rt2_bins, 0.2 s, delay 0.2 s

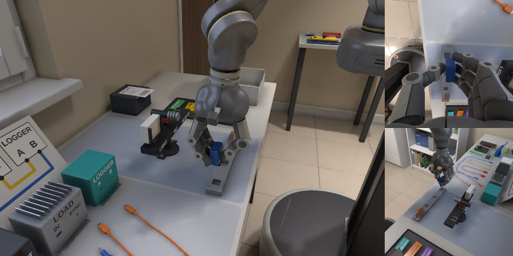R 353 477 105, 4 1 -100, 98 17 4, 15, tips 0 -19 175, 30 15 177, 0 19 179, -30 14 177. Base. Camera 144 963 477, 43 -75 -50, -87 -49 -1

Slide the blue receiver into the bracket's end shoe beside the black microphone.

0 149 98 133 129 125 128 255 128 128 128 128 128 128 128 128 128 128 128 128 128 128 128
